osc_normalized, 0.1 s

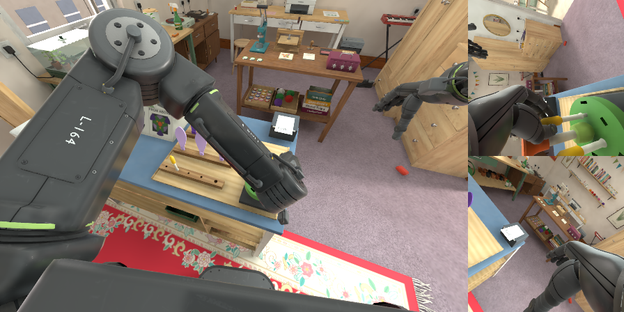R 476 -310 331, 0 0 -100, 100 0 0, 81, tips 13 -10 103, 18 89 104, 3 90 105, -11 90 102, -24 88 86. L 413 -84 180, 53 34 -78, -55 84 -1, 10, tips 13 -27 104, 20 -50 105, 5 -51 106, -8 -34 52, -18 -33 47. Base. Head 7 52. Camera 128 7 589, 61 8 -79, 12 -99 0

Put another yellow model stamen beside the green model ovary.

[0.000, 0.000, 0.000, 0.000, 0.000, 0.000, -1.00, 0.000, 0.000, 0.000, 0.000, 0.000, 0.000, 0.000, 0.000, 0.000, 0.000, 0.000, 0.000, 0.000, 0.000, 0.000, -0.004, -0.001, -0.024, 0.009, -0.012, 0.000, 1.00, 0.000, 0.000, 0.000, 0.000, 0.000, 0.000, 0.000, 0.000, 0.000, 0.000, 0.000, 0.000, 0.000, 0.000, 0.000, 0.000, 0.000, 0.000, 0.000, 0.000]
